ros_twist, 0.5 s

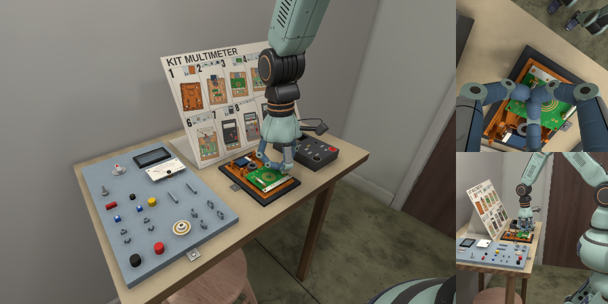R 395 -95 23, -13 -2 -99, -17 99 0, 2, tips 0 -11 133, 6 3 130, -6 6 132. Camera 33 255 399, 73 -40 -55, -49 -87 -1

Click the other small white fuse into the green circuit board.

twist: {linear: {x: 0.000, y: 0.000, z: -0.006}, angular: {x: 0.00, y: 0.00, z: 0.00}}
gripper: {position: 0.000}
thumb: {thumb_x: 0.000, thumb_y: -0.006, thumb_z: 0.006}
index: {index_x: 0.002, index_y: 0.001, index_z: 0.002}
middle: {middle_x: -0.004, middle_y: 0.006, middle_z: 0.004}
